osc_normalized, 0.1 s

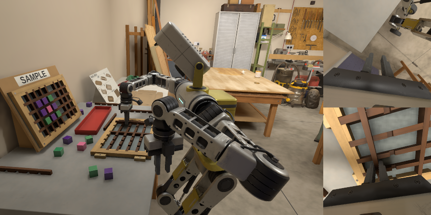R 365 -265 31, 0 3 -100, 23 97 3, 11. L 249 330 131, 0 -1 -100, -98 -22 0, 23. Base. Camera 350 851 536, -16 -92 -35, -99 16 3

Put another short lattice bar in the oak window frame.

[-0.002, 0.006, -0.012, -0.012, 0.005, 0.000, 1.00, 0.000, 0.000, 0.000, 0.000, 0.000, 0.000, 0.58, 0.000, 0.000, 0.000]
